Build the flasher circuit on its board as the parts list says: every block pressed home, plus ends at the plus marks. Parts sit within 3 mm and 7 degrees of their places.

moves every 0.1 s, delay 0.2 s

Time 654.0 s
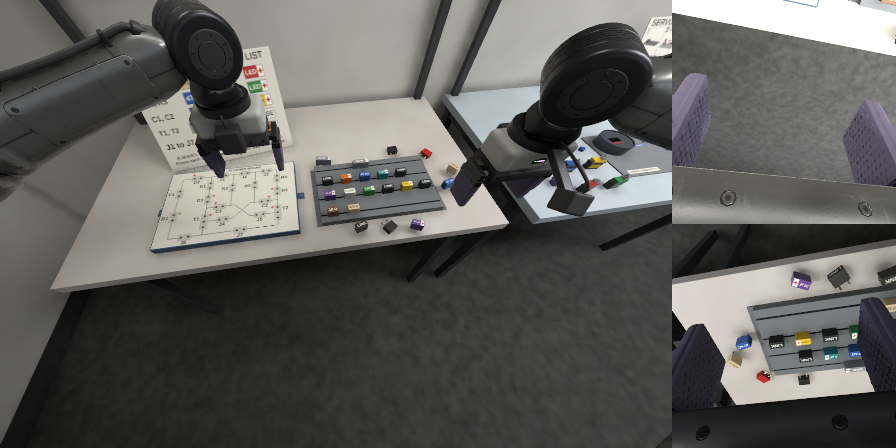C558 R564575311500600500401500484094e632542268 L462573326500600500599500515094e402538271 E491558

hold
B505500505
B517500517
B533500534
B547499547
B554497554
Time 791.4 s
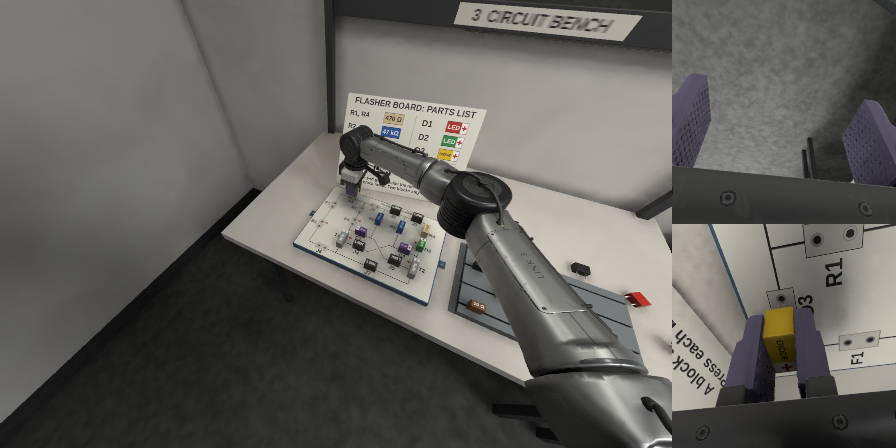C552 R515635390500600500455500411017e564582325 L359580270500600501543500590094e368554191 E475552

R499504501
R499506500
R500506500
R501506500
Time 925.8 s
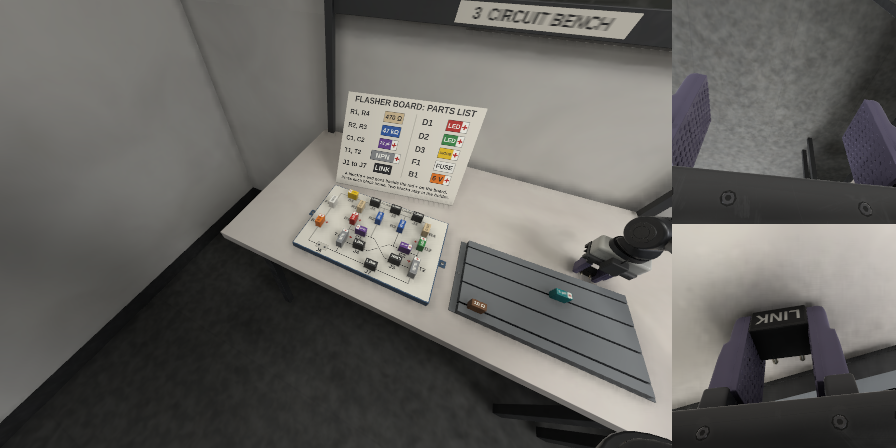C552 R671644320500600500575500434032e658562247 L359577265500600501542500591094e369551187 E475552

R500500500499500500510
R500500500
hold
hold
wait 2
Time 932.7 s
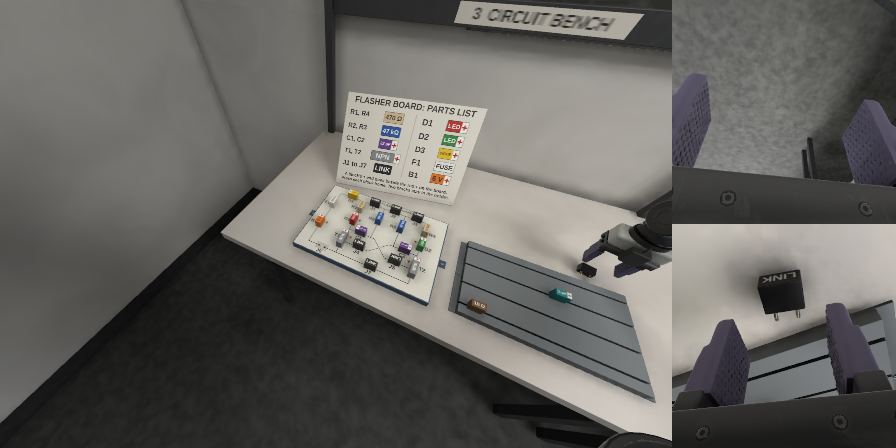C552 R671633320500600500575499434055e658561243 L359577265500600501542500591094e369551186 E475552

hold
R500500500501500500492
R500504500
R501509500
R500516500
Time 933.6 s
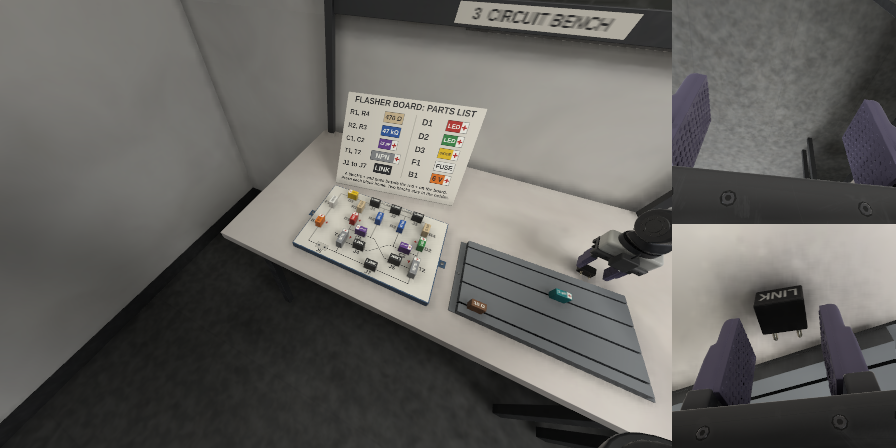C552 R671640320500600500575500434047e658563246 L359577265500600501542500591094e369551186 E475552

R500504500500500500460
R500500500500500500460
R500500500500500500460
hold
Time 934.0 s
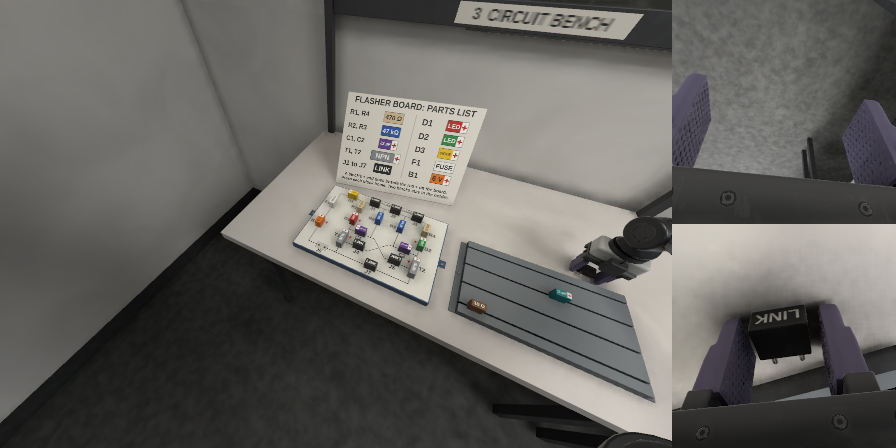C552 R671644320500600500575500433047e658563247 L359577265500600501542500591094e369551186 E475552

R500500500
R500500500500500500460
hold
hold
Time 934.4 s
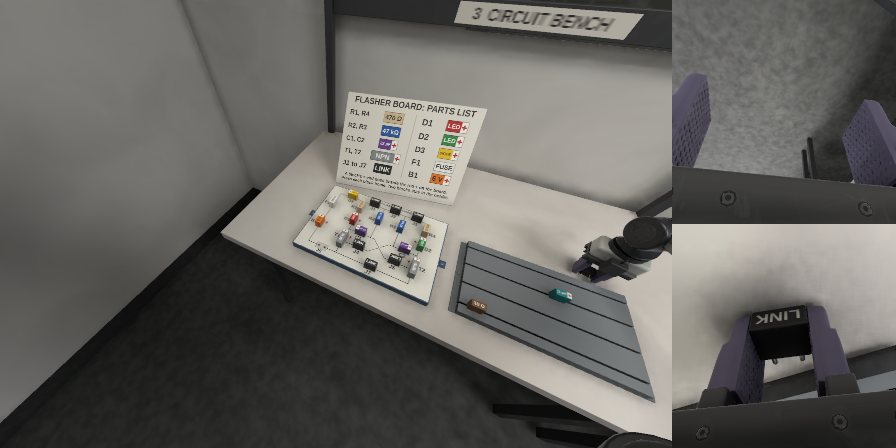C552 R671644320500600500575500434032e658563247 L359577265500600501542500591094e369551186 E475552

R500499500
R500496500
R500491499
R500480499
R500469499
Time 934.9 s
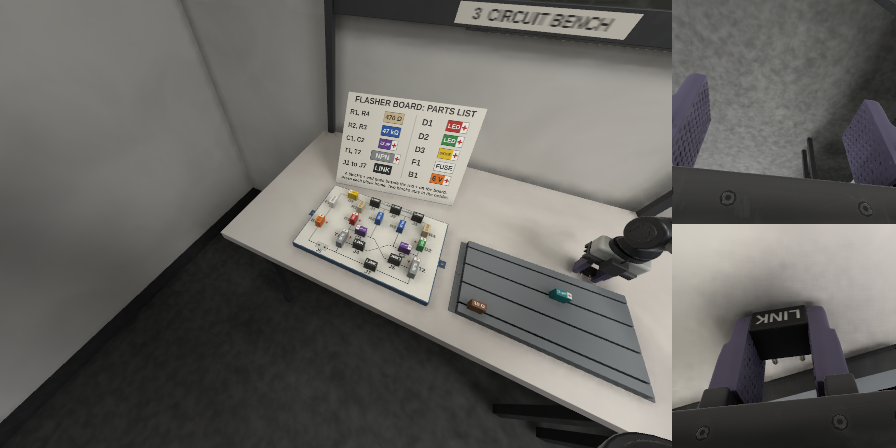C552 R671643320500600500575500434032e658563246 L359577265500600501542500591094e369551186 E475552

R500471500
R500481501
R500502501
R500523501500499500500
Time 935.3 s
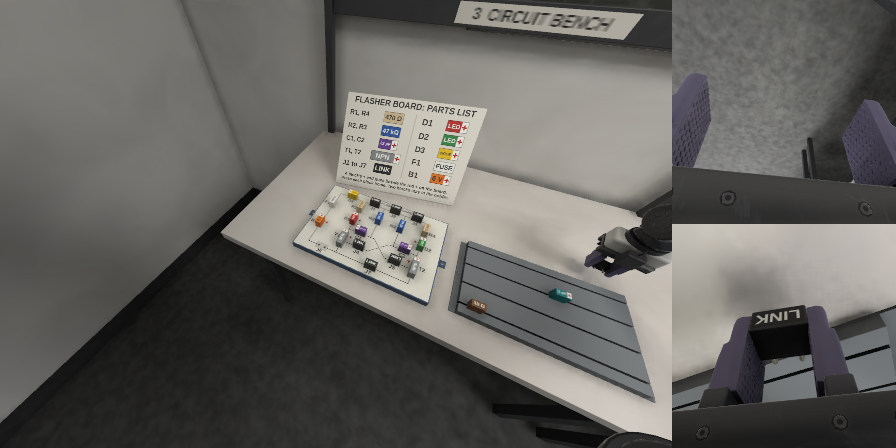C552 R671632319500600500575500433032e658560243 L359577265500600501542500591094e369551186 E475552

R499529501
R500521500
R500511500
hold
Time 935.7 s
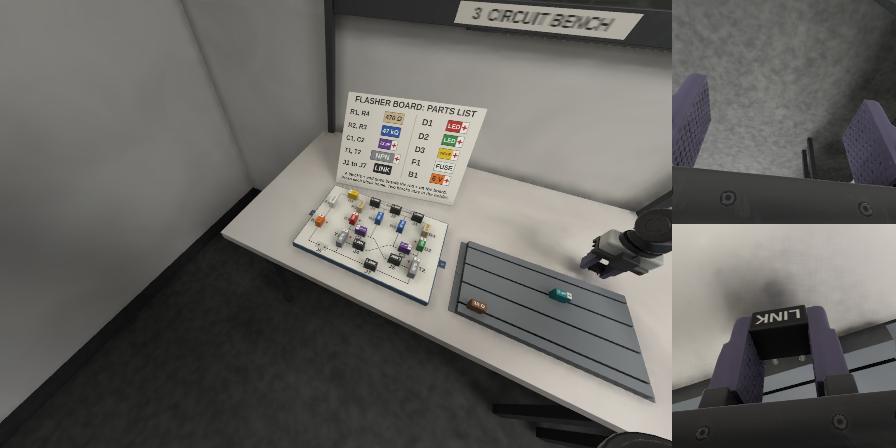C552 R671640320500600500575500434032e658562246 L359577265500600501542500591094e369551186 E475552

hold
hold
hold
R501503500
R501505500
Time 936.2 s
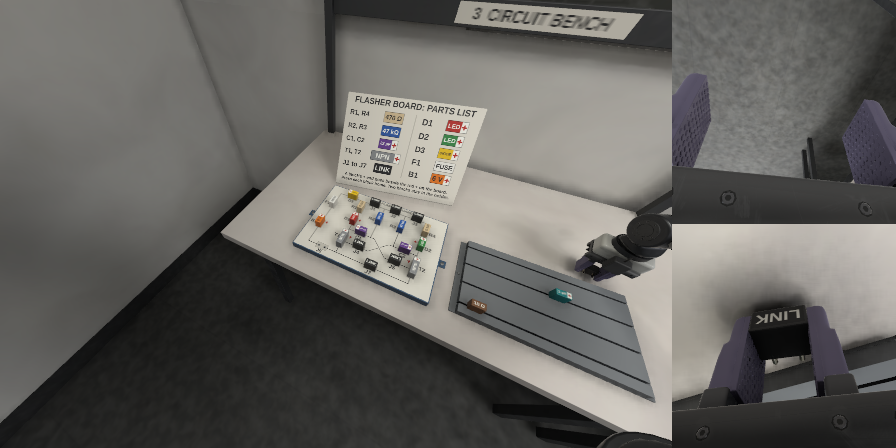C552 R671642320500600500575500434032e658562246 L359577265500600501542500591094e369551186 E475552

R500506500
R499504500
R500503500
R500501501
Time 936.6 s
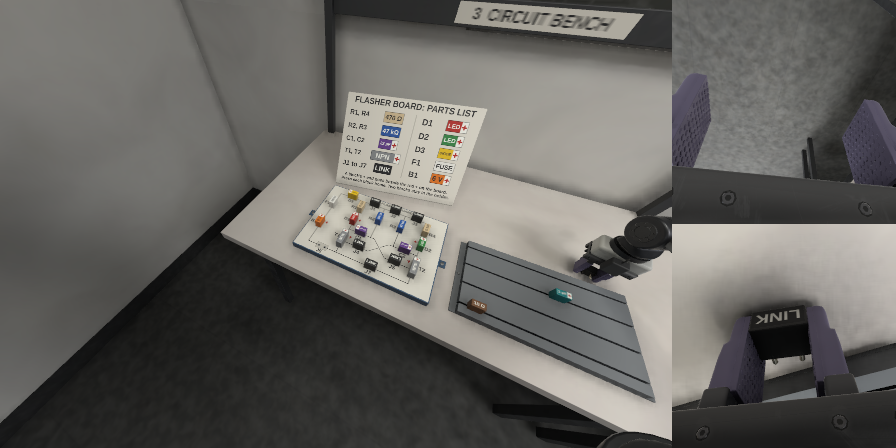C552 R671644320500600500575500434032e658563247 L359577265500600501542500591094e369551186 E475552

hold
hold
R500500500499500500510
hold
hold
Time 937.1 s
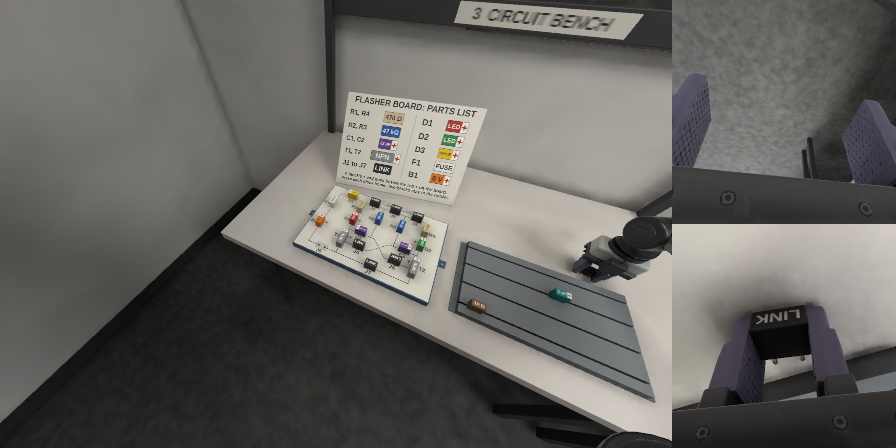C552 R671644320500600500575500434032e658563247 L359577265500600501542500591094e369551186 E475552

hold
hold
hold
R500499500
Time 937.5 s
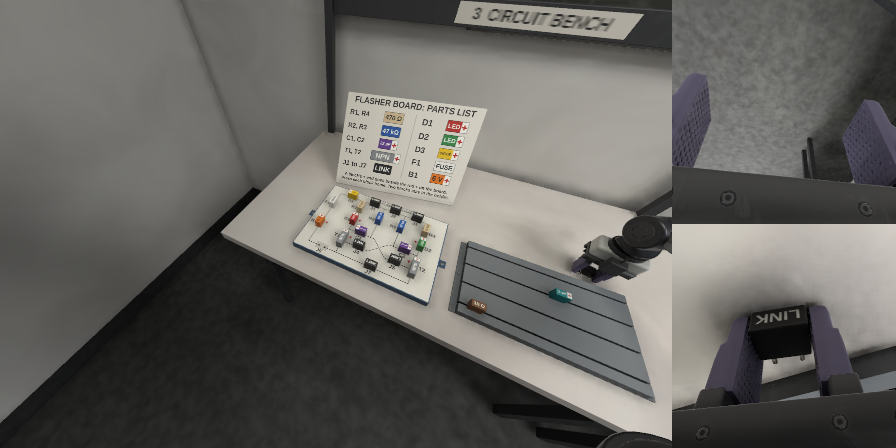C552 R671644320500600499575499434042e658563247 L359577265500600501542500591094e369551186 E475552

R500494500
R500487500
R500475500
R500464500501500500513e502496488
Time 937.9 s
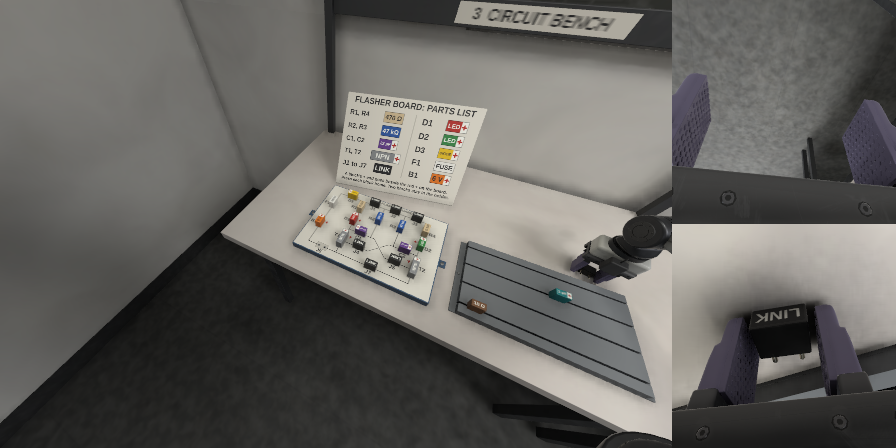C552 R671642320500600499575499434042e658562247 L359577265500600501542500591094e369551186 E475552

R500470499
R500485499
R500501499
R500509500
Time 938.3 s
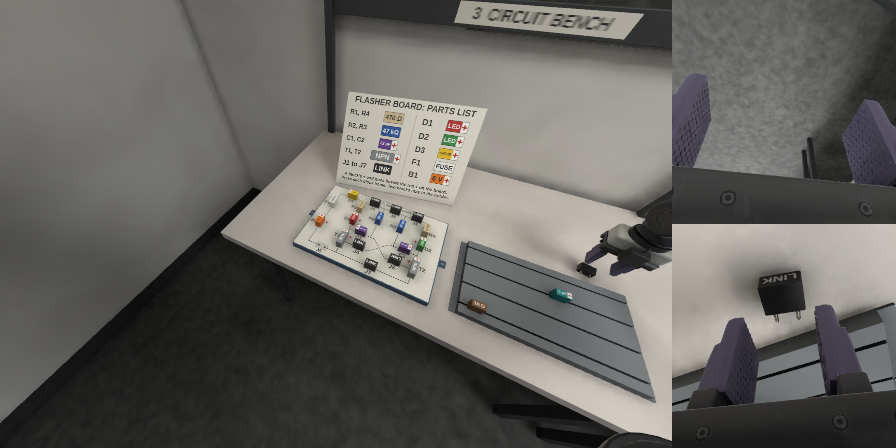C552 R671631320501600500575500434042e658560242 L359577265500600501542500591094e369551186 E475552

R499509500
R500504500
hold
hold
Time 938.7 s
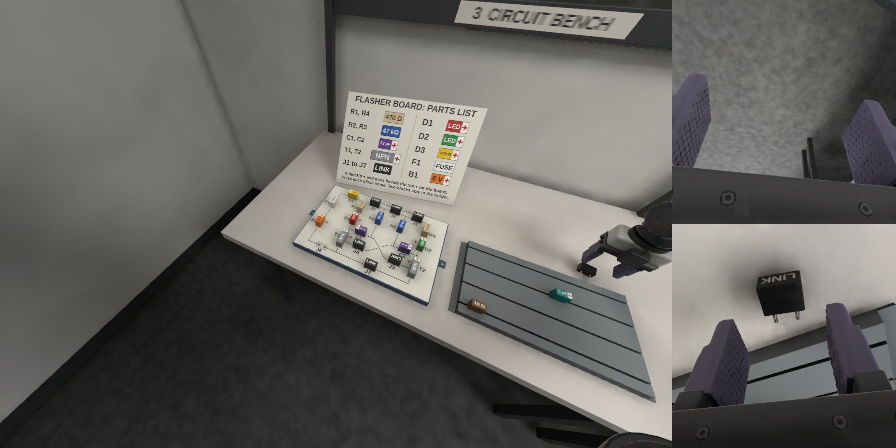C552 R671633320500600500575500434055e658561243 L359577265500600501542500591094e369551186 E475552

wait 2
R500505501500500500492
R500511501
R500518501
R500522500500501500500
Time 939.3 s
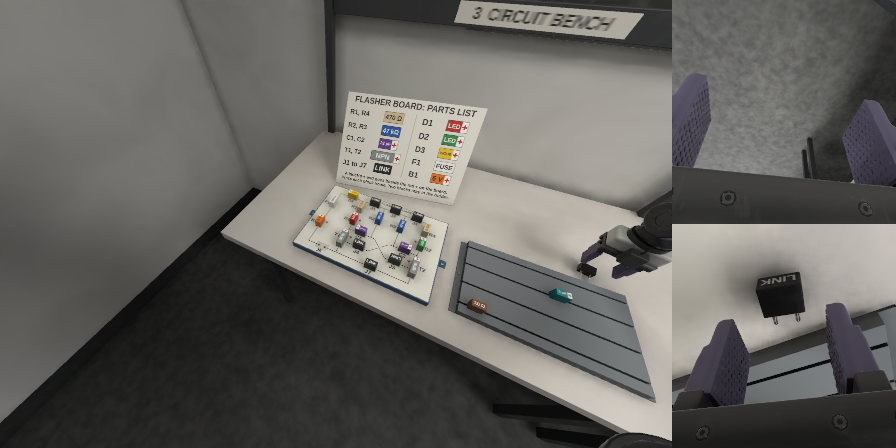C552 R671634320500600500575500434055e658561244 L359577265500600501542500591094e369551187 E475552

R500520500
R501514500
R501507500
R500503500500500500460
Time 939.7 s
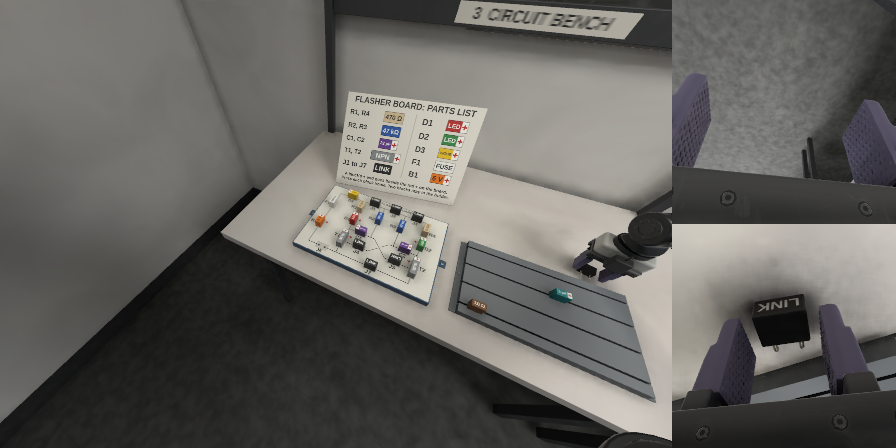C552 R671642320500600500575500434047e658563246 L359577265500600501542500591094e369551187 E475552

R500501500500500500460
R500500500500500500462
hold
R500499500
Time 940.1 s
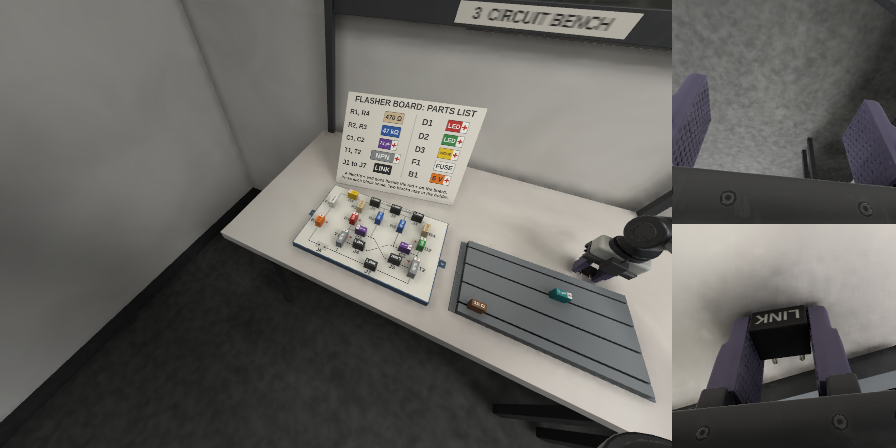C552 R672644320500600500575500433032e658563247 L359577265500600501542500591094e369551187 E475552

R499495500
R499488499
R500477499
R500469499
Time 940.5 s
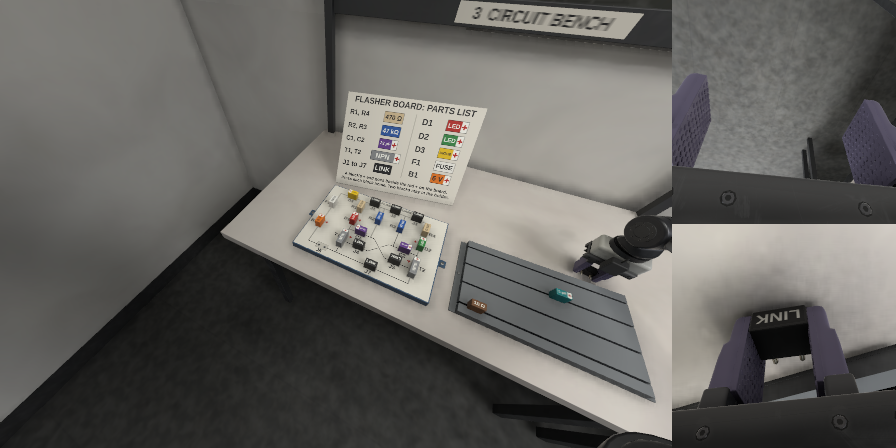C552 R671643320500600500575500433032e658563247 L359577265500600501542500591094e369551187 E475552

R500473500
R500486500500499500500
R500509500
R500526500
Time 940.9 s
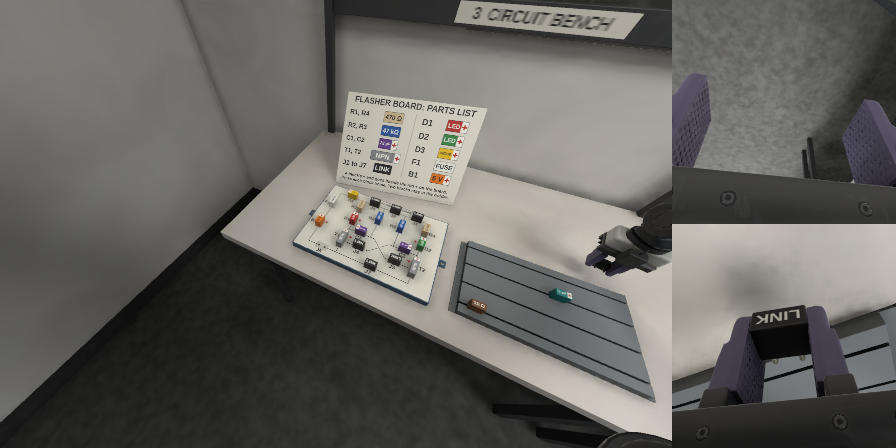C552 R671632320500600500575500434032e658560243 L359577265500600501542499591094e369551187 E475552

R499528500
R500518500
R500508500
hold
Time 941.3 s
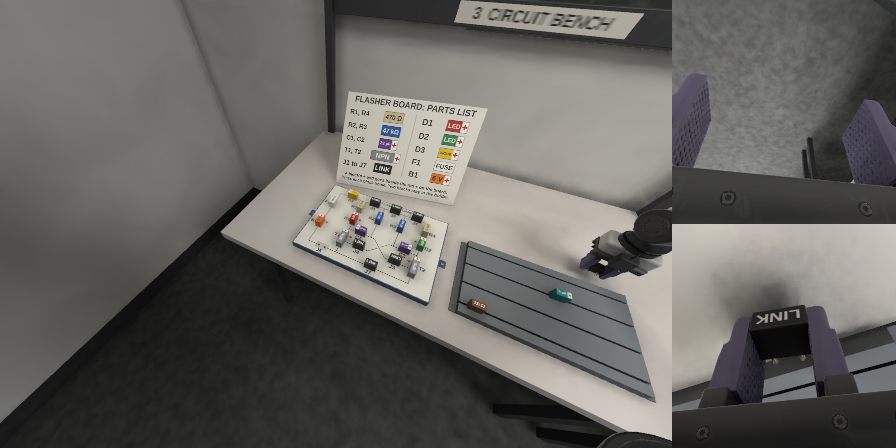C552 R671639320500600500575500434032e658562245 L359577265500600501542500591094e369551187 E475552

hold
R500501500
R500503501
R500505501
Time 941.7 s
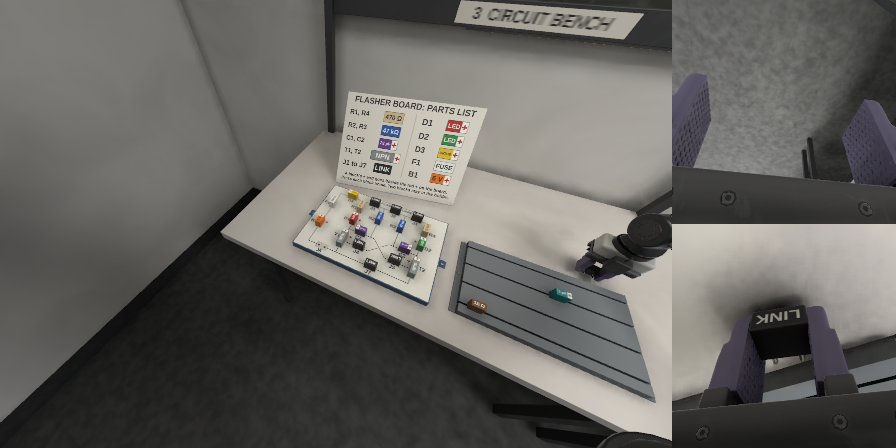C552 R671641320500600500575500434032e658562246 L359577265500600501542500591094e369551187 E475552

R501505500
R500505500
R500503500
hold
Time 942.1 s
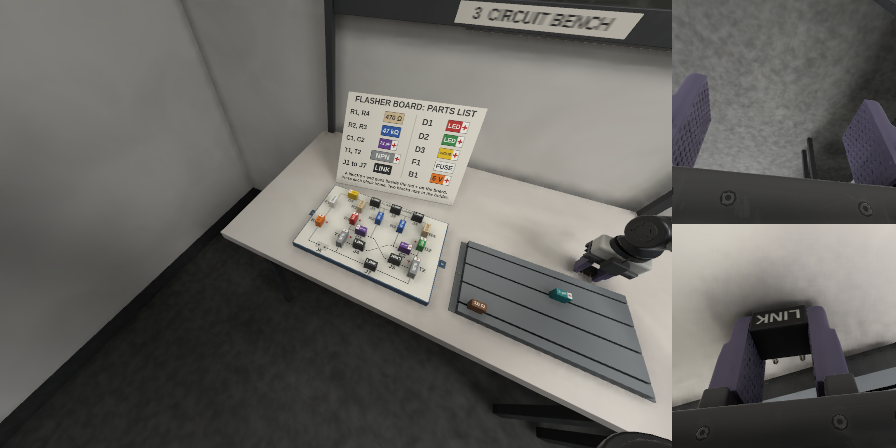C552 R671644320500600500575500434032e658563247 L359577265500600501542500591094e369551187 E475552

hold
R500501500499500500510
hold
R500501500500500500500
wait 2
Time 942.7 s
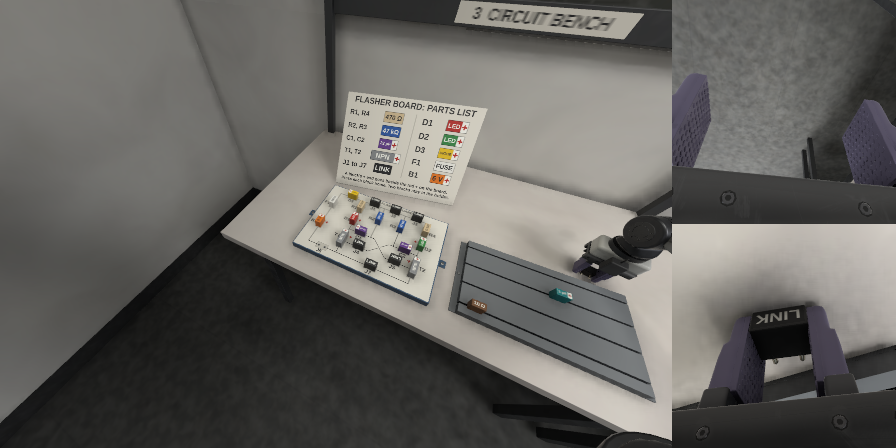C552 R671644320500600500575499434032e658563247 L359577265500600501542500591094e369551187 E475552

hold
R500498501
R500493500
R500485500
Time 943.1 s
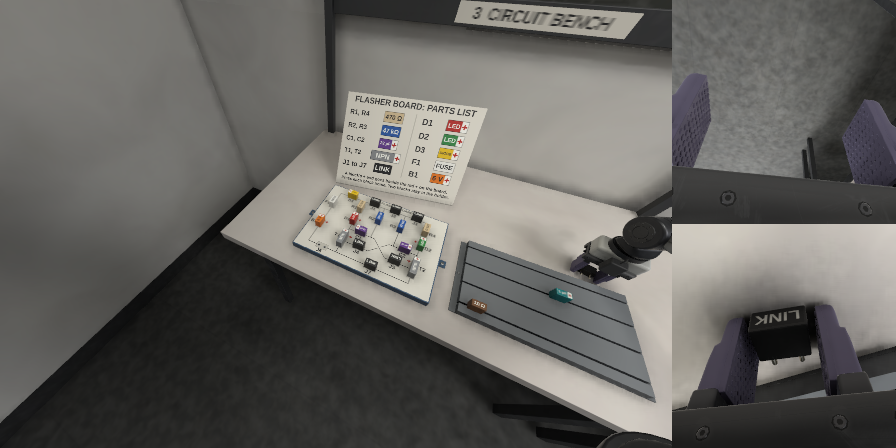C552 R671644320500600500575500434042e658563247 L359577265500600501542500591094e369551187 E475552

R500472499
R500464500500500500513e501494487
R500472500e501497490
R500488500
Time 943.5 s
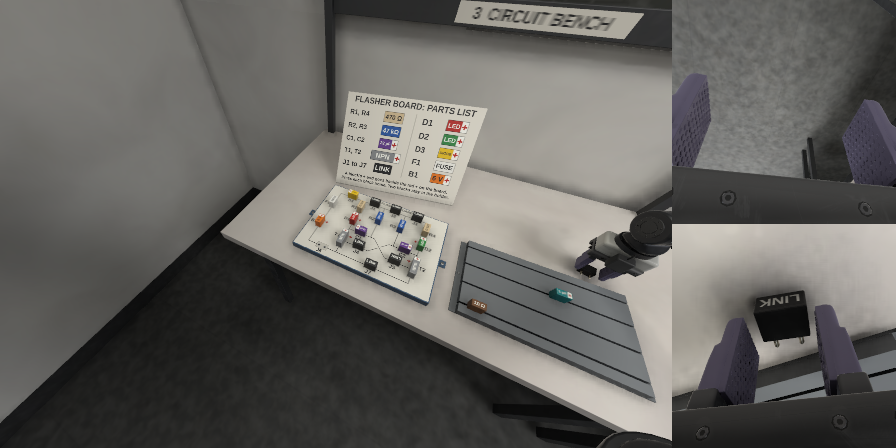C552 R671638320500600500575500434042e658561245 L359577265500600501542500591094e369551187 E475552

R499502500
R499510500
R500508500
hold
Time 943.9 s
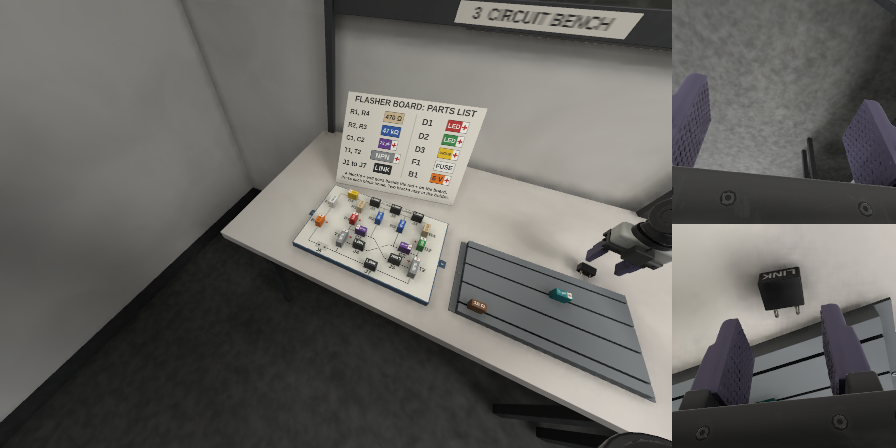C552 R671631320500600500575500434055e658561243 L359576265500600501542499591094e369551187 E475552

hold
hold
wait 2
R500506500500500500492
R501512500
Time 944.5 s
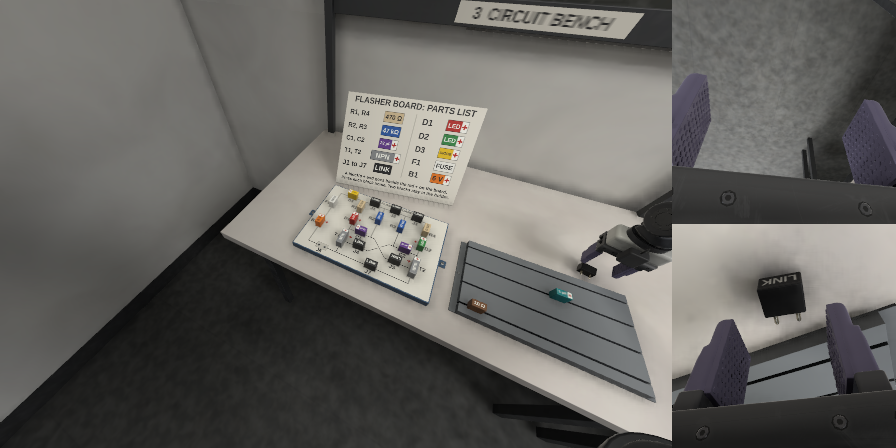C552 R671633320500600500575500434055e658561243 L359576265500600501542500591094e369551187 E475552

R500518500
R500521500
R500520500
R501515500
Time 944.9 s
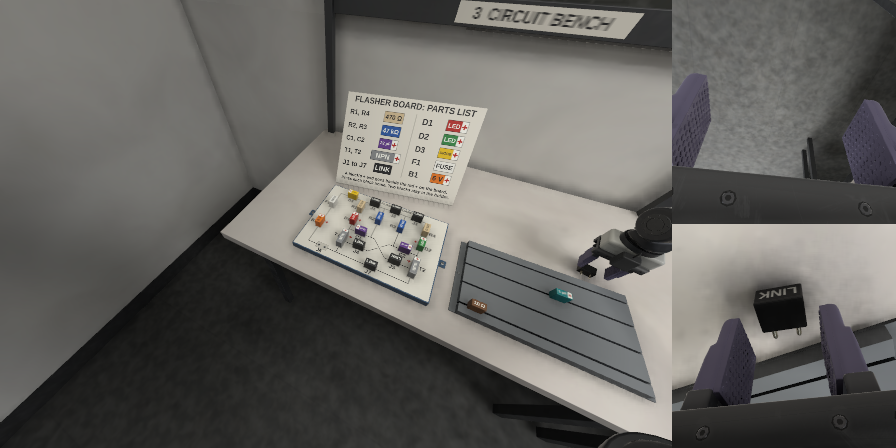C552 R671640320500600500575500434047e658562245 L359576265500600501542500591094e369551187 E475552

R501508500
R500503500500500500460
R499500500500500500460
R499500500500500500460
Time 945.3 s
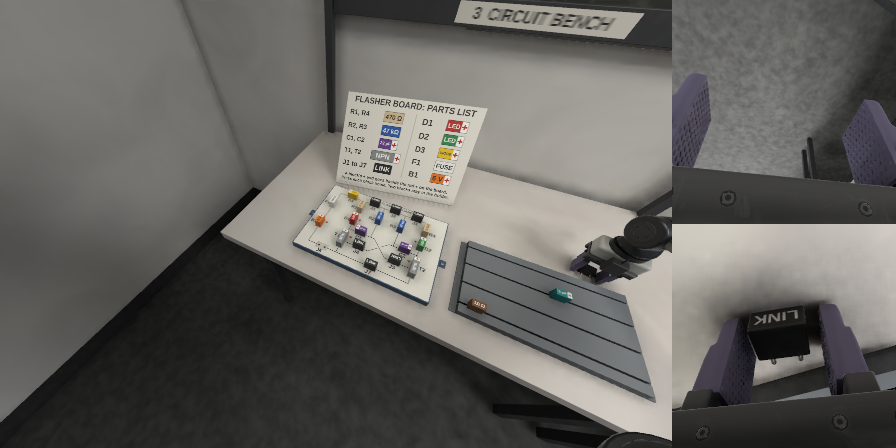C552 R672644320500600500575500434047e658563247 L359576265500600501542500591094e369551187 E475552

hold
R500500500500500500460
R500500500500500500467
R500499500
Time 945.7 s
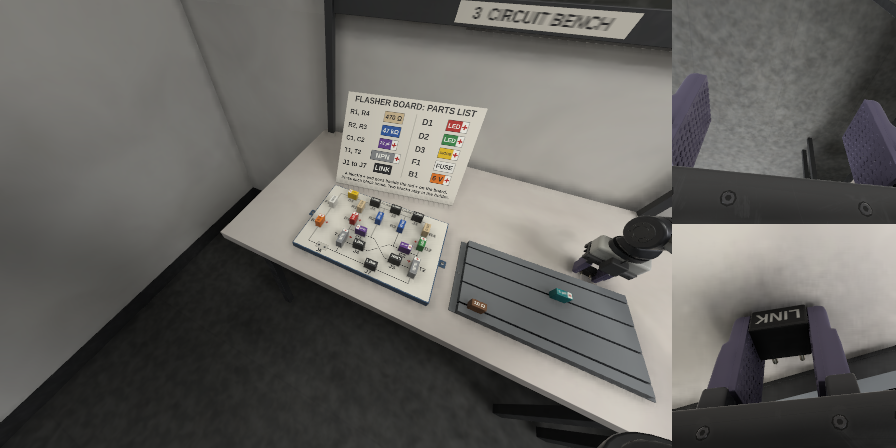C552 R671644320500600500575500434032e658563247 L359576265500600501542500591094e369551187 E475552

R500494500
R500488499
R500477499
R500469499
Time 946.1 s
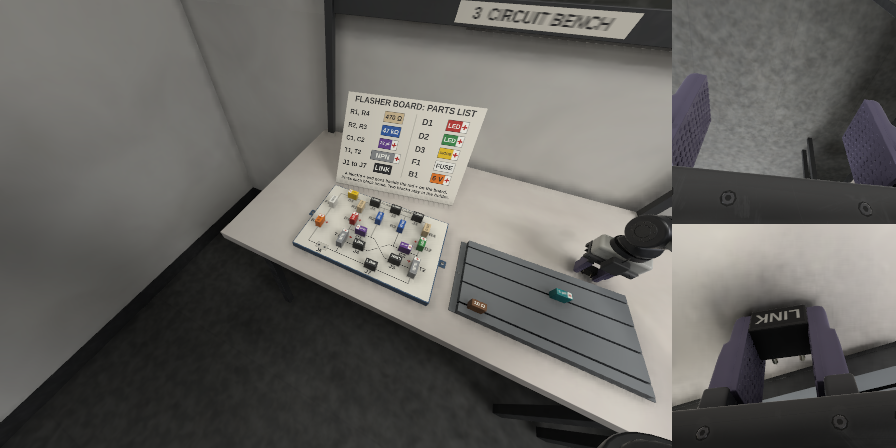C552 R671642320500600500575500434032e658563247 L359576265500600501542500591094e369551187 E475552

R500473500
R500486501
R500509501
R500526501
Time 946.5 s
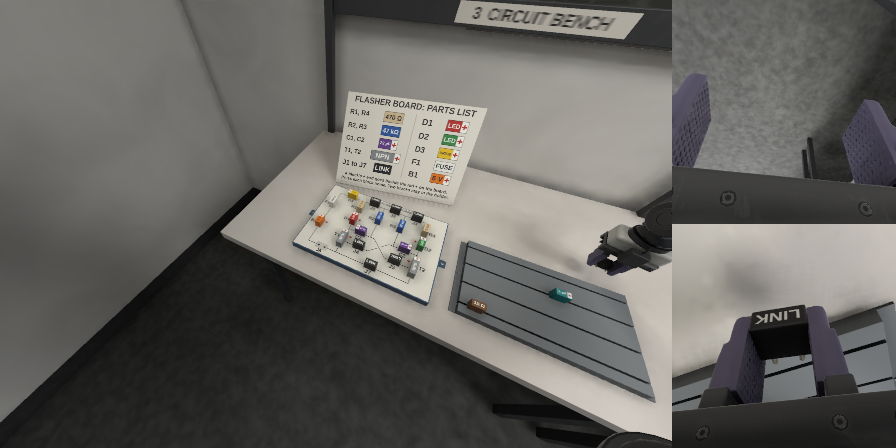C552 R671632319500600500575500434032e658560243 L359577265500600501542499591094e369551187 E475552

R499528500
R500518500
R501508500
hold
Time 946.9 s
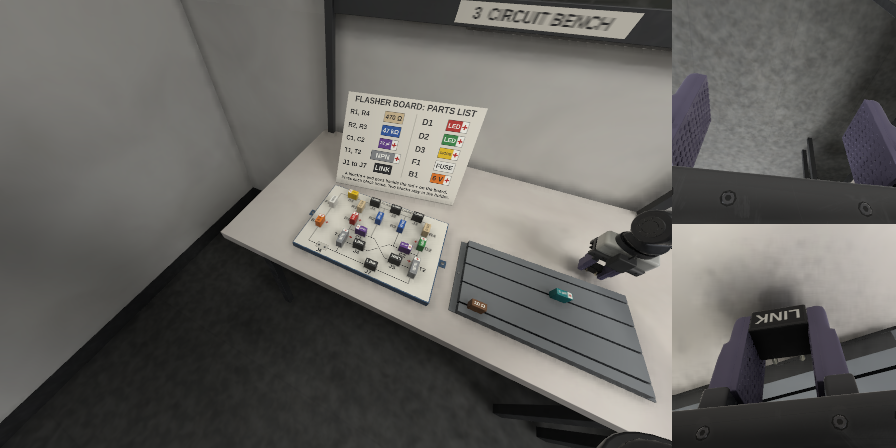C552 R671640320500600500575500434032e658562246 L359576265500600501542500591094e369551187 E475552

R500500500
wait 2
R500502500
R500505500
R499506500
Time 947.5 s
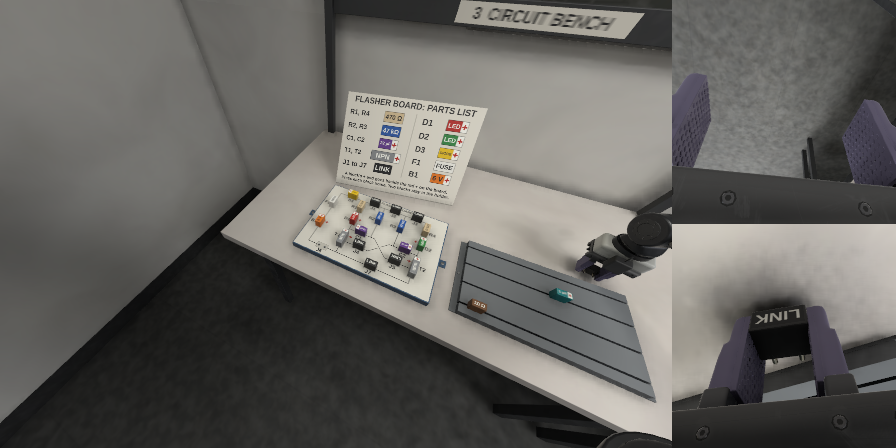C552 R671641320500600500575500434032e658562246 L359576265500600501542500591094e369551187 E475552

R499505500
R500503500
hold
hold
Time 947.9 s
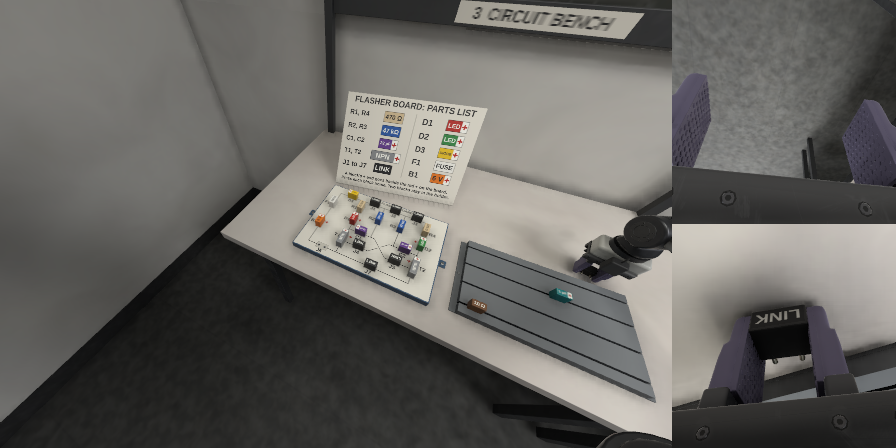C552 R671644320500600500575500434032e658563247 L359576265500600501542500591094e369551187 E475552

R500500500500500500510
hold
hold
hold
hold
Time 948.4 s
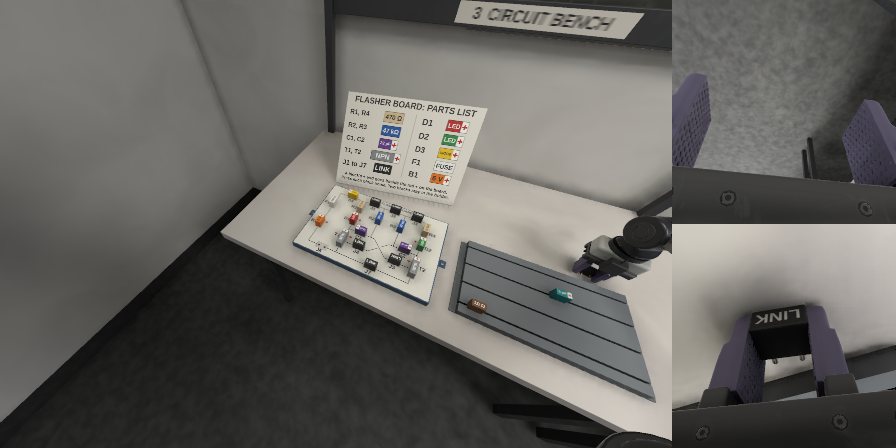C552 R671644320500600500575500434036e658563247 L359576265500600501542500591094e369551187 E475552

R499496500
R499490500
R500479500e501497490
R501466500500500500513e502497489
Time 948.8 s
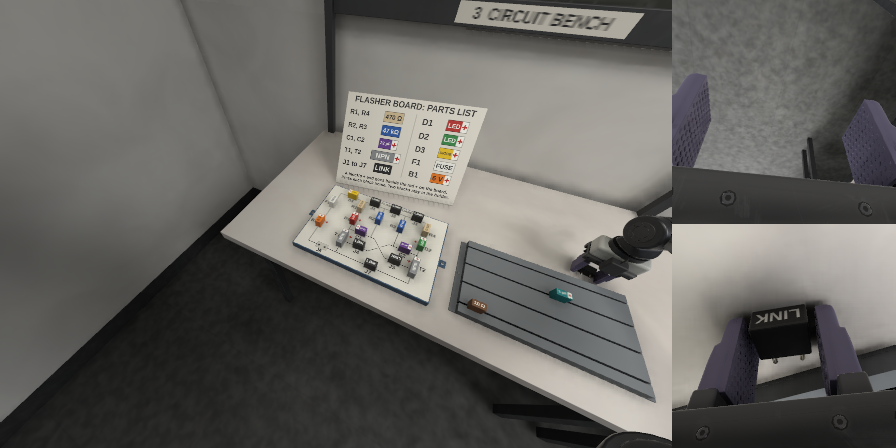C552 R671643320500600500575500434042e658562246 L359576265500600501542500591094e369551187 E475552

R501467500
R500479500
R500496500
R500508500
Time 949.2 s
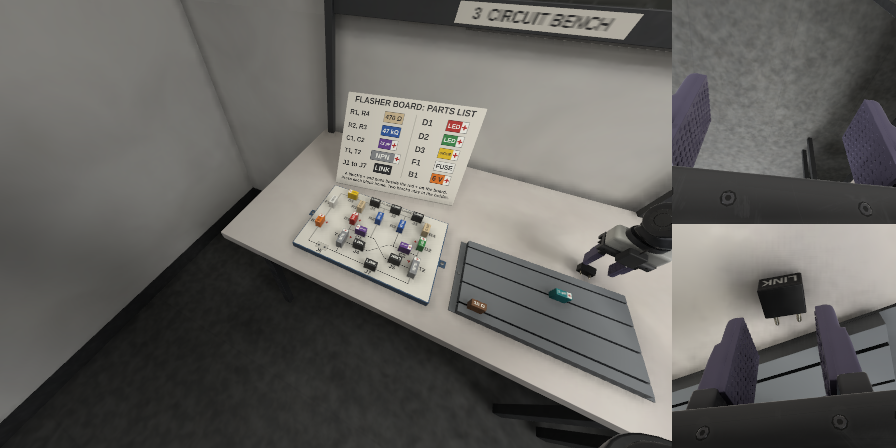C552 R671631320500600500575500434042e658561242 L359577265500600501542499591094e369551186 E475552

R500511500
hold
hold
hold
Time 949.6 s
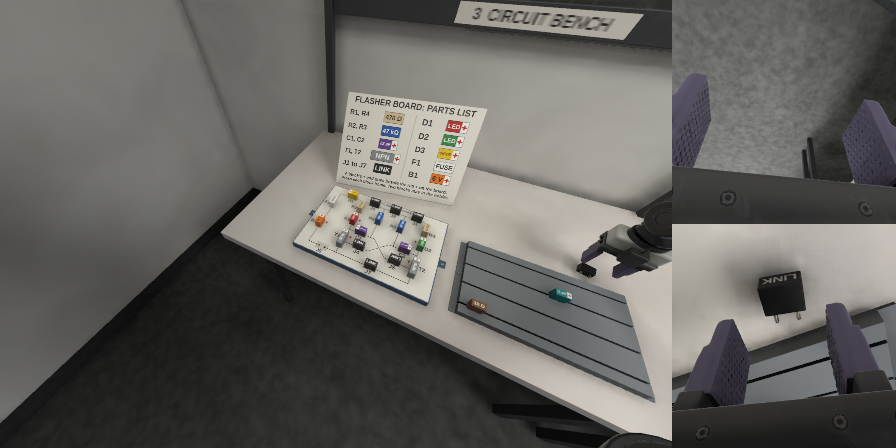C552 R671633320500600500575500434055e658561243 L359577265500600501542500591094e369551186 E475552

hold
R500505500500500500492
R500511500
R500518500
R500522500
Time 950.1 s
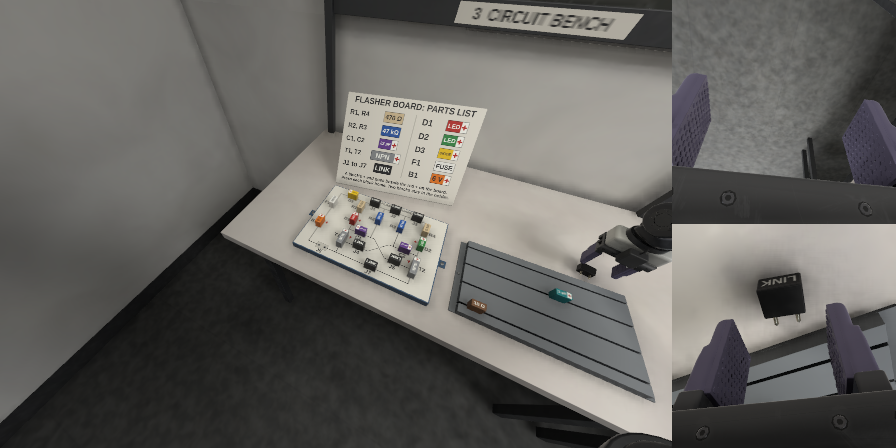C552 R671635320500600500575500434055e658562244 L359577265500600501542500591094e369551186 E475552

R500520500
R501515500
R501508500
R500502500501500500460
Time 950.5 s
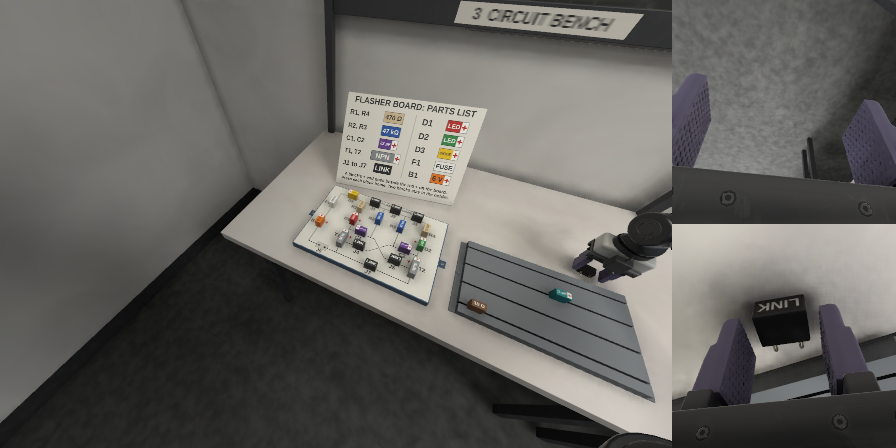C552 R671642320500600500575500434047e658563246 L359577265500600501542500591094e369551186 E475552

R500500500500500500460
R500500500500500500460
R500500500500500500460
R500500500500500500465
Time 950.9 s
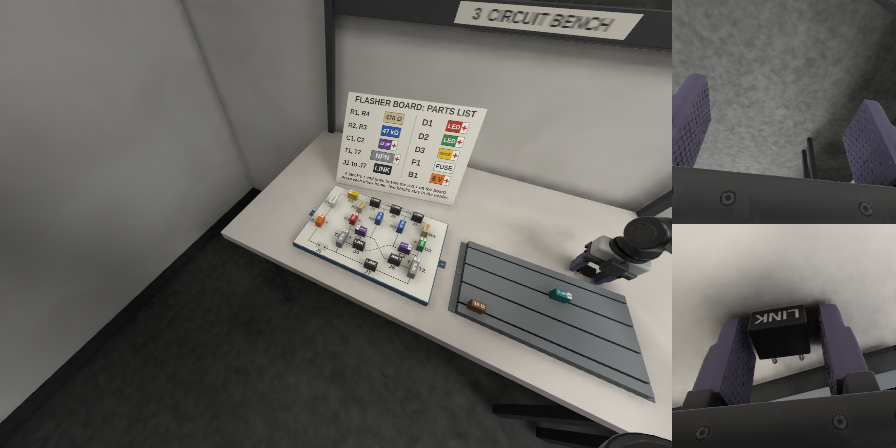C552 R672644320500600500575500434039e658563247 L359577265500600501542500591094e369551186 E475552

R500500500
R500499500
R499495499
R499488499
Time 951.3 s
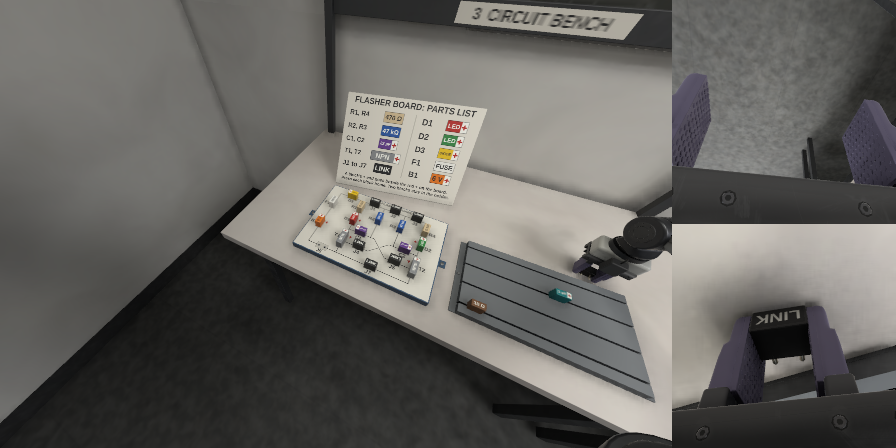C552 R672644320500600500575500434032e658563247 L359577265500600501542500591094e369551186 E475552

R500477499
R500469500
R500473501
R500486501
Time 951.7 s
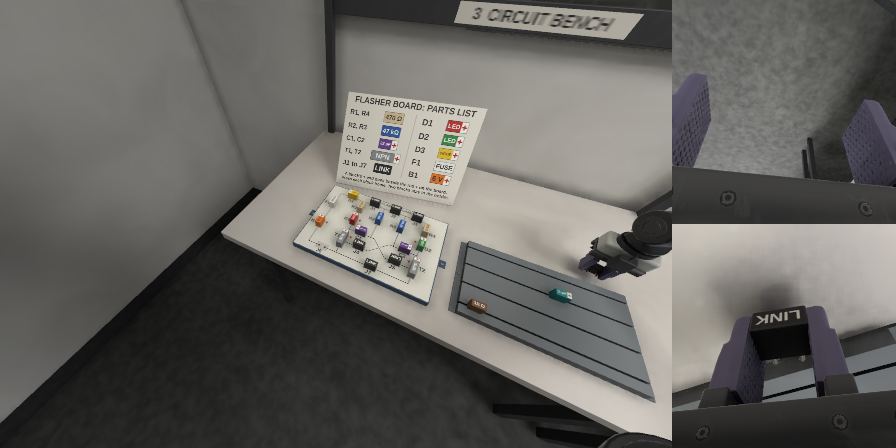C552 R671635319500600500575500434032e658561244 L359577265500600501542500591094e369551187 E475552

R500509501
R500526500
R500528500
R500518500
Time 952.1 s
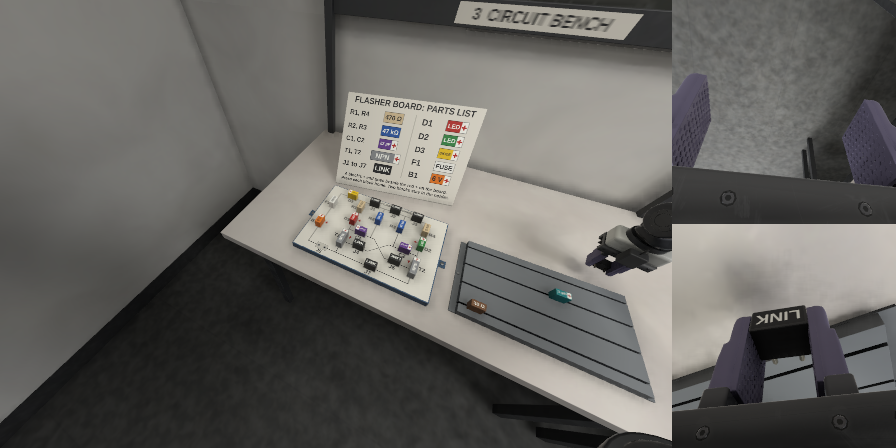C552 R671637320500600500575500434032e658562244 L359577265500600501542500591094e369551186 E475552

R500508500
hold
hold
hold
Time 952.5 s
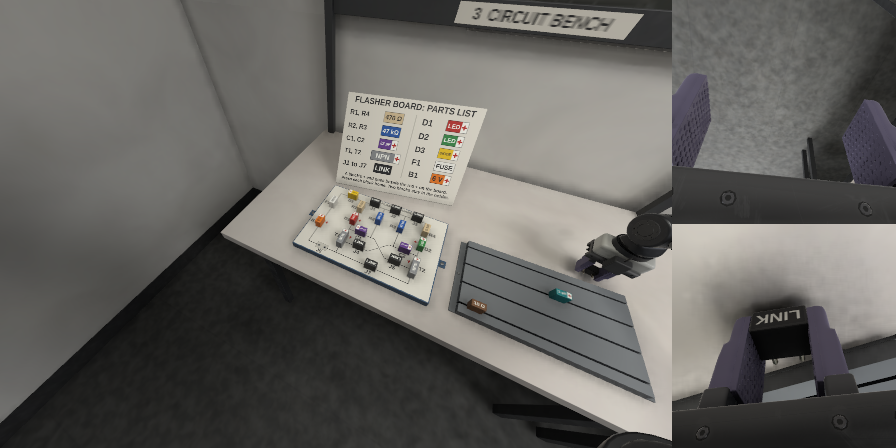C552 R671642320500600500575500434032e658562246 L359577265500600501542500591094e369551186 E475552

R500501500
R500503501
R500505501
R500505501
R500505500
hold
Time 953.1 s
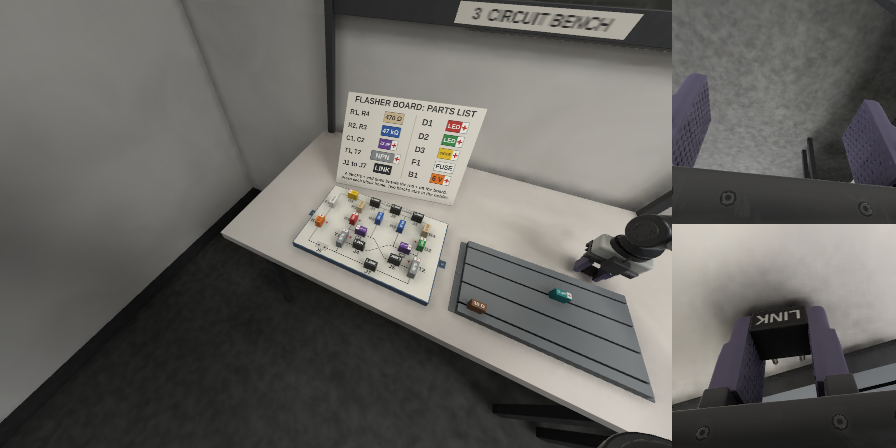C552 R671643320500600500575500434032e658563247 L359577265500600501542500591094e369551186 E475552

hold
R500500500500500500510
hold
hold
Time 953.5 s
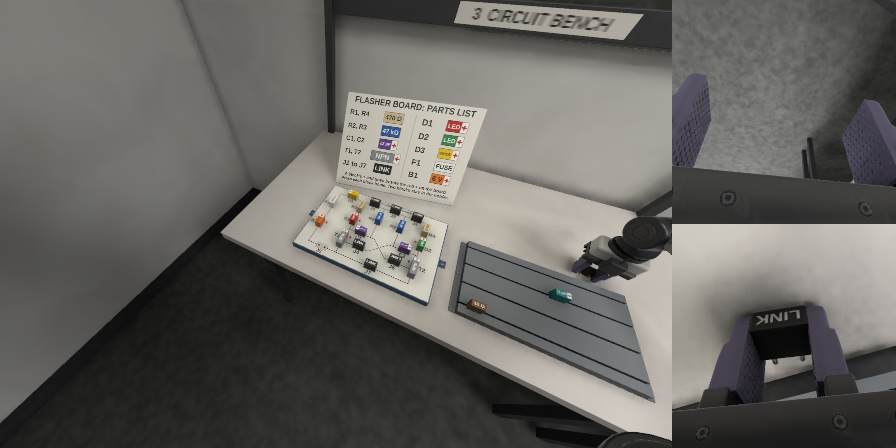C552 R671644320500600500575500434032e658563247 L359577265500600501542499591094e369551186 E475552

hold
hold
R500497500
R500491500
R500478500
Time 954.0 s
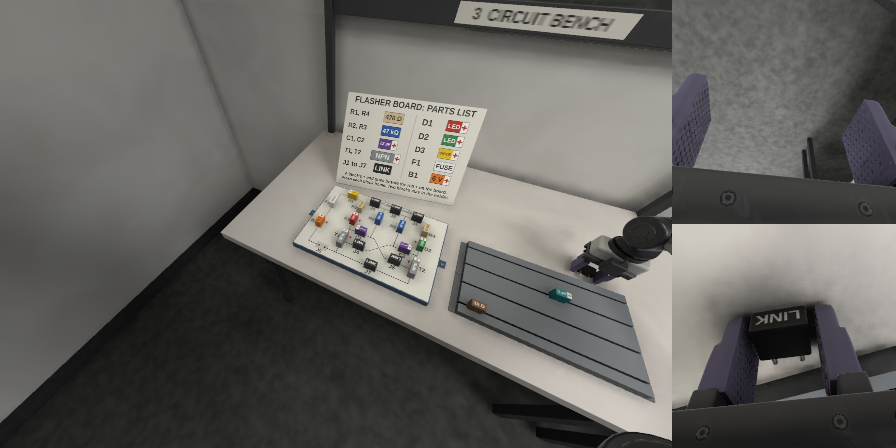C552 R671644320500600500575500434042e658563247 L359577265500600501542500591094e369551186 E475552

R500465500500500500513e502497488
R500466500e501495488
R500480499e500496493
R500497499e500499499
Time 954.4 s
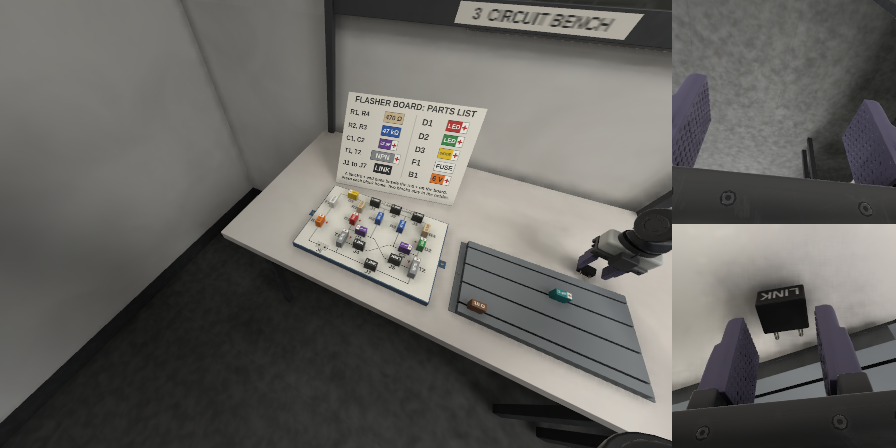C552 R671633320500600500575500434042e658561243 L359577265500600501542499591094e369551187 E475552

R500508500
R499510500
hold
R500501500
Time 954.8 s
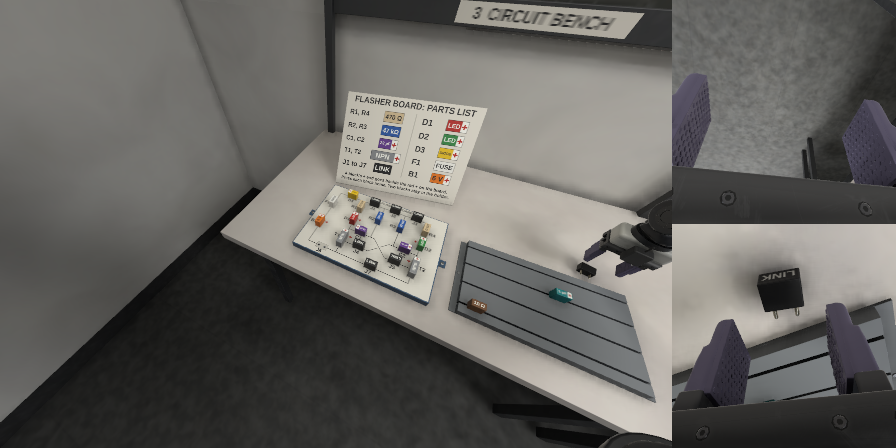C552 R671631320500600500575500434055e658561243 L359576265500600501542499591094e369551187 E475552

hold
R500500500500500500492
R500503500
R501509501
